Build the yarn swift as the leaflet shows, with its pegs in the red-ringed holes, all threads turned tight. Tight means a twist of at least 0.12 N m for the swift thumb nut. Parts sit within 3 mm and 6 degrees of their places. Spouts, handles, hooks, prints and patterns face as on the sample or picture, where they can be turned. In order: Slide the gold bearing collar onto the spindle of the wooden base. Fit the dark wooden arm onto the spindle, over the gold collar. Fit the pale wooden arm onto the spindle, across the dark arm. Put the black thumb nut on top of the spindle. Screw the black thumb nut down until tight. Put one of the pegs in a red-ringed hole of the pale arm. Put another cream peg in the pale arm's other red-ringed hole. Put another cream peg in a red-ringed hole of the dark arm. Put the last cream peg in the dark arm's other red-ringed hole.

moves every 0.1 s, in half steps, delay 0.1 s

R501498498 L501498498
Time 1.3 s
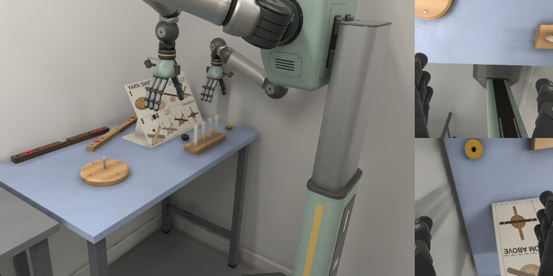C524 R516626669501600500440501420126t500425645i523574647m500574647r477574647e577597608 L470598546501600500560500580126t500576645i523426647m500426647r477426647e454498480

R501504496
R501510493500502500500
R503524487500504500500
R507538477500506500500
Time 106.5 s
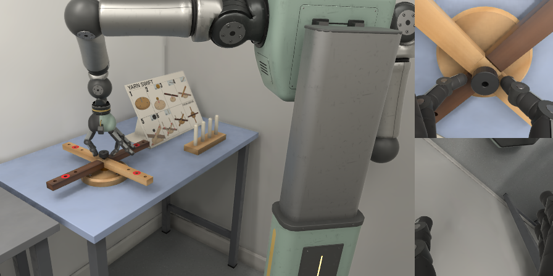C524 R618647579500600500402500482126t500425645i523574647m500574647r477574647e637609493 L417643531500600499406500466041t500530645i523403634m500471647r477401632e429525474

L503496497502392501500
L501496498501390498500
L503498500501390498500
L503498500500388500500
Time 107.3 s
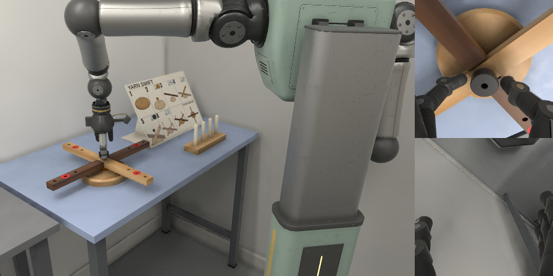C524 R618647579500600500402500482126t500425645i523574647m500574647r477574647e637609493 L417643531500600499542499409041t500530645i523402634m500471647r477401633e429525474

L503496497502390501500t500495500m500505500
L503498497500398500500m500505500
L503498500500438500500m500505500
L503498500500478500500t500496500m500501500
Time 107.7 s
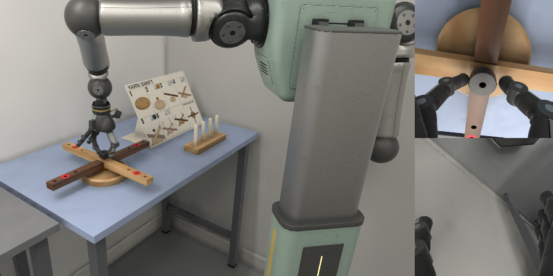C524 R618647579500600501402500482126t500425645i523574647m500574647r477574647e637609493 L417643530500600500591500458035t500527645i523402634m500475647r477398630e429525473

Lt500496500
Lt500496500
L503498497500508500500t500496499i500496496m500510497r500501501
L501498498500544500500t500491497i500499499m500520494r500504504
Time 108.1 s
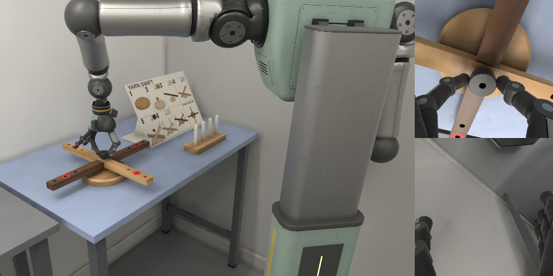C524 R618647579500600500402500482126t500425645i523574647m500574647r477574647e637609493 L417643531500600499594500467031t500523645i523402634m500475647r477398629e429525474

L501498498500582500500t500486495i500502502m500527490r500506505
L503498497500598500500i500504503m500525491r500507505
L503498497500602500500t500484494i500505503r500506505
L503496500500602500500i500505503r500507505
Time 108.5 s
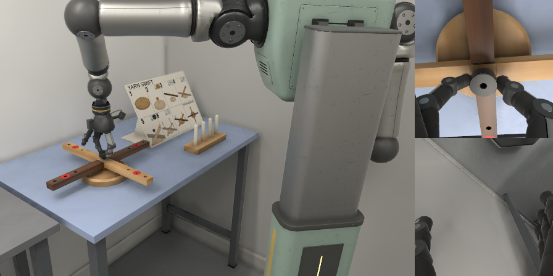C524 R618647579500600500402500482126t500425645i523574647m500574647r477574647e637609493 L417643531500600499566500425027t500523645i523405636m500478646r477403634e429525474

L503496500500602500500i500506504r500507504
L503498500502602501500i500507504r500507504
L503496500502602501500i500507504r500507504
L503496500500604500500r500507504
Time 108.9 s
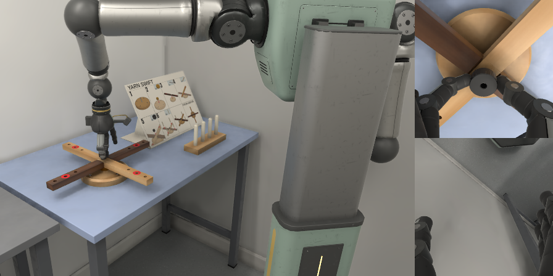C524 R618647579500600501402500482126t500425645i523574647m500574647r477574647e637609493 L417643530500600500497500400027t500523645i523412640m500478646r477412639e429525473

L502498501500602500500i500505503r500507504
L502496501500602500500i500505502r500506503
L504496501500602500500
L504498501500600500500r500504501
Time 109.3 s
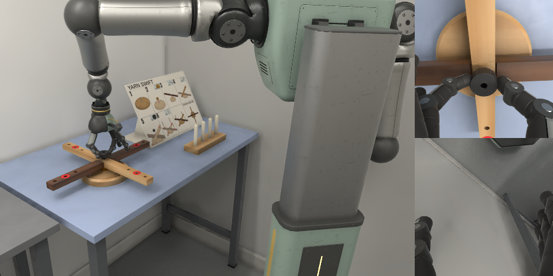C524 R618647579500600501402500482126t500425645i523574647m500574647r477574647e637609493 L417643530500600500421500439027t500523645i523420644m500478646r477420644e429525474

L504496501500602500500i500502501
L504496501500602500500
L504496501502602501500
L506496502502602501500
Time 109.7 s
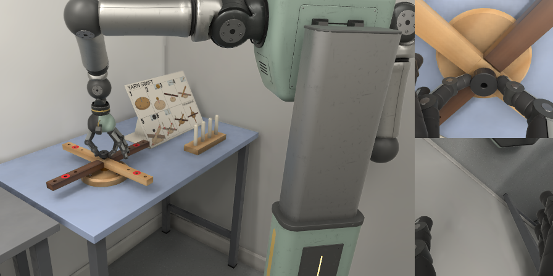C524 R618647579500600500402500482126t500425645i523574647m500574647r477574647e637609493 L417643530500600499401500511027t500523645i523422645m500479646r477423645e429524473

L506496502500602500500
L506496502500600500500
L506496502500602500500
L507496501500602500500
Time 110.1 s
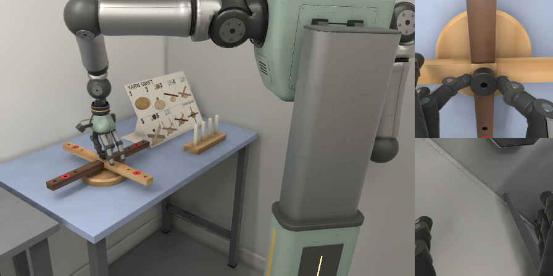C524 R618647579500600500402501482126t500425645i523574647m500574647r477574647e637609493 L416643530500600500436500577027t500523645i523423645m500478646r477423645e429525474

L507496501500604500500
L507496501500602500500
L507496501500604500500t500488496m500518494
L508496499500602500500t500496499m500506498
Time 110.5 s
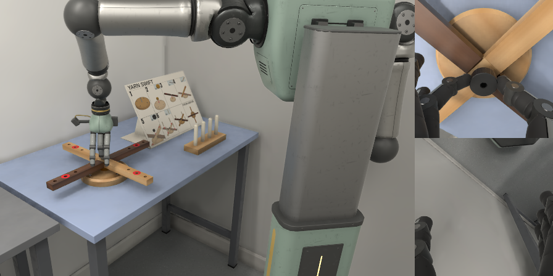C524 R618647579500600500402501482126t500425645i523574647m500574647r477574647e637609493 L416643531500600499510501600027t500523645i523423645m500478647r477423645e429525474

L508496499500600500500t500501500m500501500
L507496498500602500500m500500499
L504496498500586500500t500502500m500501500
L501498498500512500500m500501499
